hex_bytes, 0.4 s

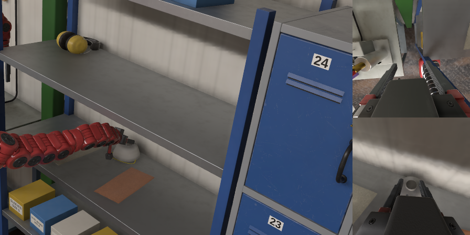R -87 978 1778, 32 50 80, 93 0 -37, 44. L -679 821 1948, 0 100 0, 77 0 -64, 80. Camera 1057, 6 43 90, 99 -13 0

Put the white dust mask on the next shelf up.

7AA801837800800800733801802800800800801000
